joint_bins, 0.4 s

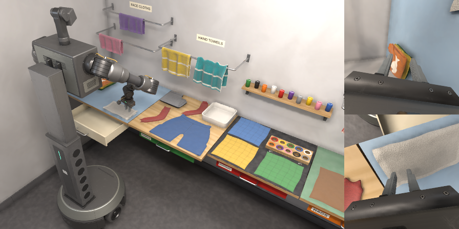R joints 54 23 -97 92 -51 -35 -32, 431 -93 835, 14 21 -97, 5 97 22, 26. L joints 4 38 -60 114 52 -47 -70, 477 271 937, 85 6 -53, -53 2 -85, 45. Torso joints 918. Base. Camera -884 -1323 2112, 68 42 -60, 54 -84 3

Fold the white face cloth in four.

133 130 128 127 112 132 134 61 128 128 128 128 128 128 128 104 128 128 128 128
